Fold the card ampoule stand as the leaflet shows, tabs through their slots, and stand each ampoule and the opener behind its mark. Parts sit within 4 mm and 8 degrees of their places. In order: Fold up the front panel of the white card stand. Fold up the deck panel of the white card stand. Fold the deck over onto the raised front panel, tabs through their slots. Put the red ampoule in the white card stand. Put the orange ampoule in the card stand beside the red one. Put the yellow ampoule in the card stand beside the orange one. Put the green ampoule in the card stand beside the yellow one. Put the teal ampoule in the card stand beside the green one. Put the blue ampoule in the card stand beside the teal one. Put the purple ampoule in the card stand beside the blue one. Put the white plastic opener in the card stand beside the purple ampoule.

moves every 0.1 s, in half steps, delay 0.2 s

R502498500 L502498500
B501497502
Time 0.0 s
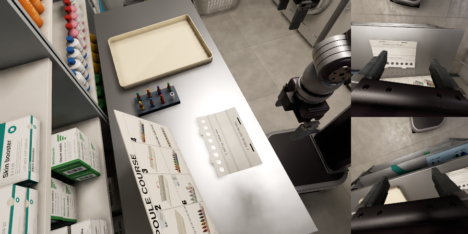C561 R586628409501600500512500401094e621510404 L565637315500600500512500401094e610526311

B504489508
B508478516
B512468523
B516458529
B519450535
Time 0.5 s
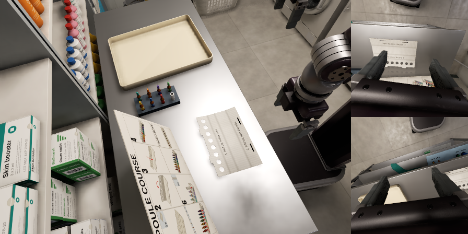C561 R582627411501600501515501401094e617510407 L564636316500600500515500401094e609526314

B521444540
B523441543
B524438545
B525438545
B524439544
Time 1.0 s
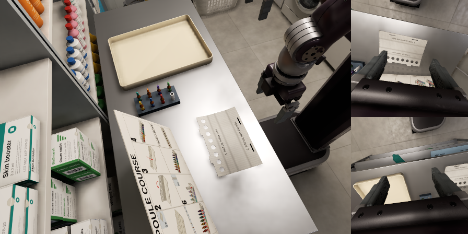C561 R560628425501600500529500404094e597510424 L555636329500600500529500404094e600526331

B522444541
B519449537
B517456531
B513465525
B509476518
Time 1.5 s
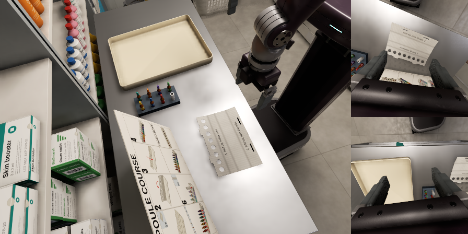C561 R534628435501600500543500410094e570510440 L543637339501600500543500410094e588526348

B505486510
hold
hold
hold
hold
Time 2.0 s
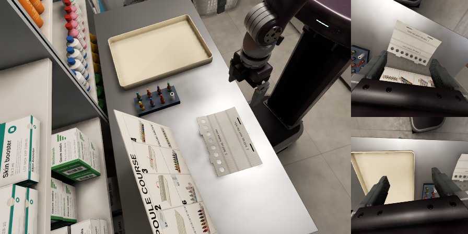C561 R526628437501600500547500412094e560510445 L540636342501600500547500412094e583526354

hold
R503504485500494500467 L504506489498516500500
R510508464500486500500 L512512475498530500500
R517514438500480500500 L516516467498536498500
R520518423498474500500 L516518467498538498500
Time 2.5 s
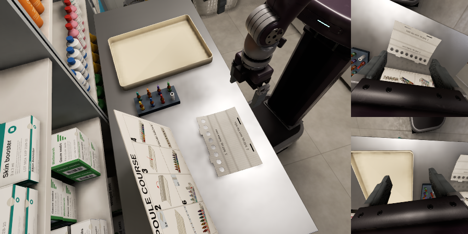C561 R527629435501600501550500413067e560510444 L541637340500600499540499408094e583526354

R520520413498470500500 L514518467498538500500
R521524407498468498500 L513516469498536500500
R523524402498466498500 L513514471498536500500
R525524402498466498500 L511514473496538501500
R525524402496466501500 L511516473496538501500
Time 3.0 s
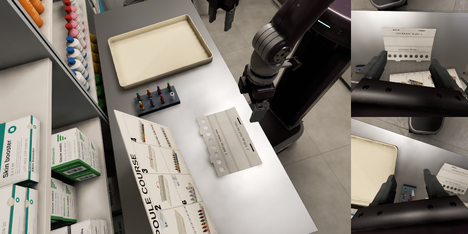C561 R531634413501600501570500428061e557514432 L544642331501600498507498400094e583529349

R523524404496466501500 L511516473496536501500
R523524404496466499500 L512514475498536500500
R523524404498466498500 L510514478498538500500
R523524402498466498500 L509514480496538501500
R523522404498466498500 L509514480496536501500
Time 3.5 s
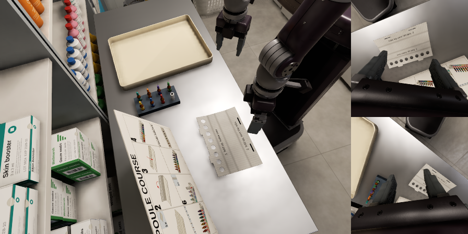C561 R536641387502600501588499453061e558522415 L546647324499600496472496404094e582531345

R521522407496468499500 L509512482498536500500
R522524410496466499500 L509512482498536502500
R520522419498466498500 L507512482496538503500
R516520432498466500500 L507514484496538503500
R512518445498466500500 L507516484498536500500
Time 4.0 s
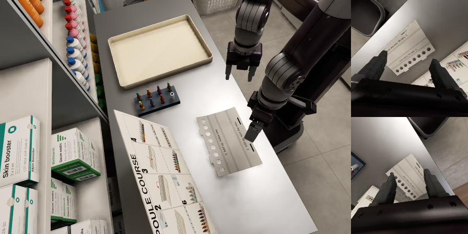C561 R542648363503600501598498483061e560533400 L548651319496600495441494419094e583534341

R511520451498466498500 L509520482498536500500
R512528445498470498500 L510528478498538502500
R515538436498476498500 L511536473498538502500
R513548441498480500500 L510538476498538502500
R511552451498482500500 L507538480498536502500
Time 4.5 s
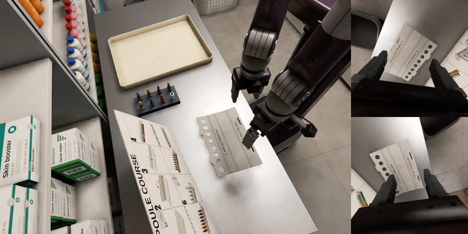C561 R545655347503600501599496512061e562544390 L550657313493600496417492444094e583538335

R507546472498484500500 L504536489498536502500
R502536489498488500500 L504530497498532502500
R500520500498494500500 L502516502498520502500
hold
R501498504498500500500 L500498502
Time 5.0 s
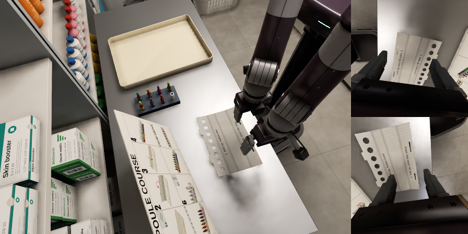C561 R547667337504600502597496526061e563560383 L552667309490599498404490473094e582546329

hold
hold
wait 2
L501496506
R503496506
hold
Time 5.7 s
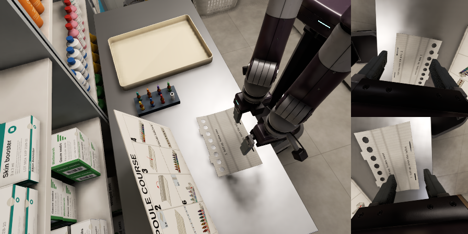C561 R547667337503600501597496526061e563560382 L552667309490599498404489474094e582547329

hold
hold
hold
R500508502e498510498 L503506504e498510500
R500522502e498526498 L503522504e498524498
R501538504e498540498 L500538502e495540497
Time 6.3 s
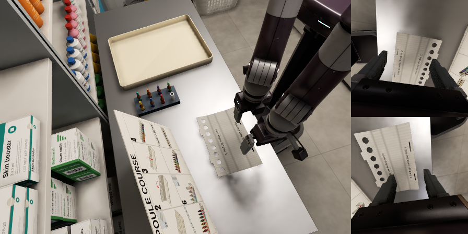C561 R547667338503600501597496526061e563560383 L552667309490599498404489474094e582547329

R500542502e498544498 L500542502e495544497
R500534502e498538498 L500534502e498536498
R500528502e498532500 L500528502e500532500
R501530504e498532500 L503528504e500534502
R501532504e498536500 L503530504e498534500
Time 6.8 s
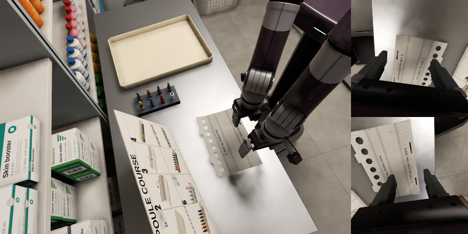C561 R547676337504600501597496526061e563568382 L552676309490599498404489474094e581555329

R501530504e500534500 L500530502e498532500
R500528502e500532500 L500530502e498532500
R500526502e500530500 L500526502e500530500
R502516502e500524502 L501516504e502522502
Re500512502 Le503510504
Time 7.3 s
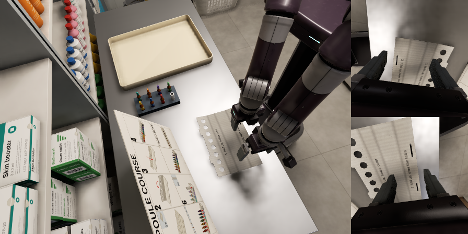C561 R547684338503600501597496526061e563577382 L552685309490599497404489474094e581564329

hold
R501498504
hold
hold
R501510504 L500508500
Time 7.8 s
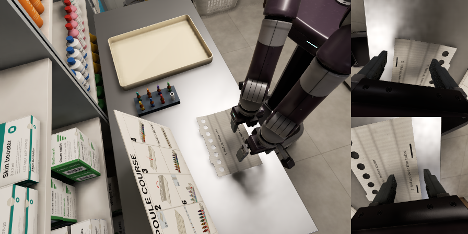C561 R547687338503600501597496526061e563579382 L552687309490599497404489474094e582567329

R499530506 L496520499
R499546506500502500500 L494532499
R499556504 L494538499498502498500
R501552504498502500500 L498536500
R501542504 L498526502
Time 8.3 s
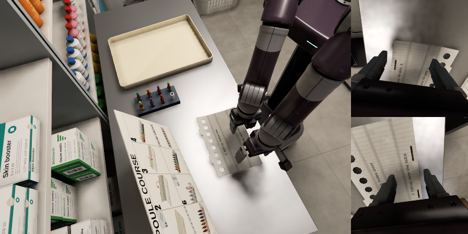C561 R547693338504600502597496525061e563584382 L551691309490599498404489474094e580571328

R503524504 L501514504
R507520507 L500506502
R509520506
hold
hold
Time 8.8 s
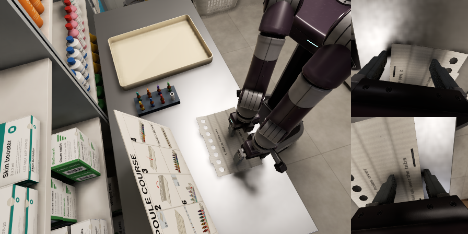C561 R547699338501600500597499524061e563590381 L551698309490599497404490475094e578576327

hold
hold
hold
L502500498
L501500496
hold
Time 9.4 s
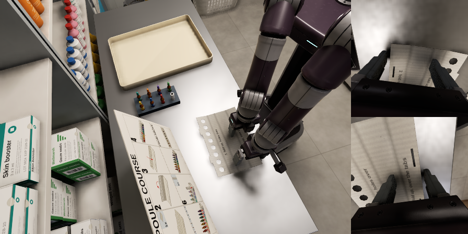C561 R547700338500600500597500524061e563590381 L550698309490599497404490475094e578577327

hold
L500498500
L494496499
L489496498
L489498498
L494498499
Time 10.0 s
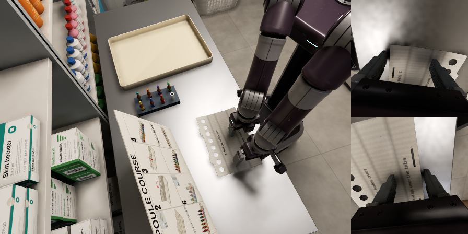C561 R547700338500600500597500524061e563590381 L550698308490599497404490475094e578577327

L496494499
L494488499
L492486499502498500500
L489484498502498498500
L487482496501500496500
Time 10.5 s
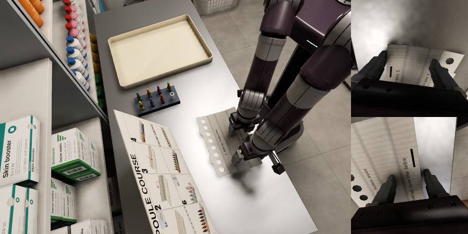C561 R547700338500600500597500524061e563590381 L549696308491600497404490475094e578576327

L483482497501500496500
L479482496501500496500
L477484494501500496500
L472486493501500496500
L472490493501500494500
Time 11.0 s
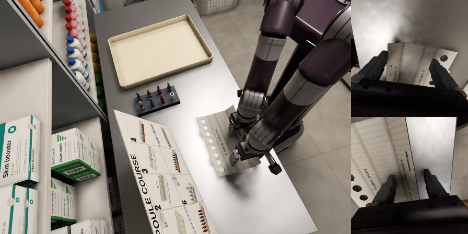C561 R547700338500600500597500524061e563590381 L546692307496600499403496474094e577575328

L479492494
L487490496
L491484498
L491480498
L483484497
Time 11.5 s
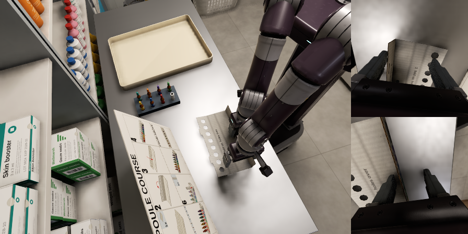C561 R547699338500600500597500524061e563590381 L540690306500600500403500474094e574576329

L472490493
L461502489501500496500
L457512488503500493500
L470510493501500496500
hold
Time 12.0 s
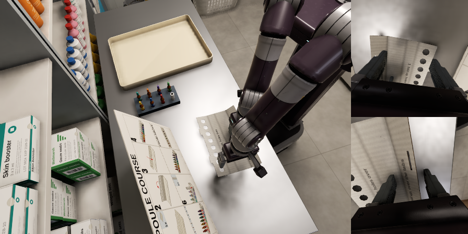C561 R547700338500600500597500524061e563590381 L534687304501600500403501474094e573578329

L500498500
hold
L500500498
R505518507 L494512499
R503518506 L489524498
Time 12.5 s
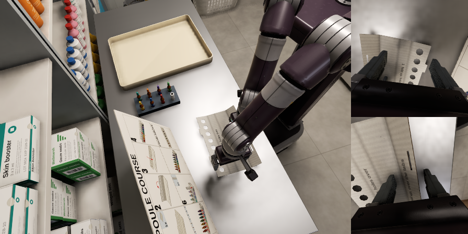C561 R547700338500600500597500524061e563590381 L531688303503600500403503474094e571583329

R501518506 L492536499
L496538499
R501518504 L498534500
L500524500
L500512500
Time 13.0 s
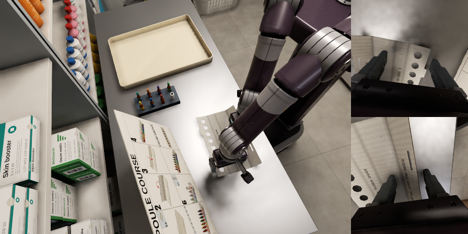C561 R547699338501600500597499524060e563590381 L529695303503600501403504474094e569590329

L500504500
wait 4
L498500500
hold
hold
L502502502
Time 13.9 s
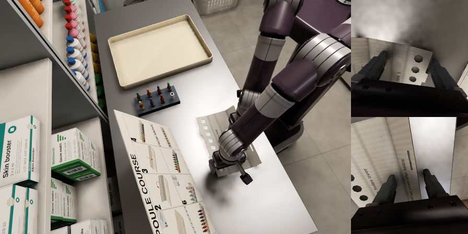C561 R546699338501600500597499524060e563590381 L529698303503600500403503474094e569593329

L507502503
L509502502
L507498503
L504488501
L507480503500500500500
L511474504
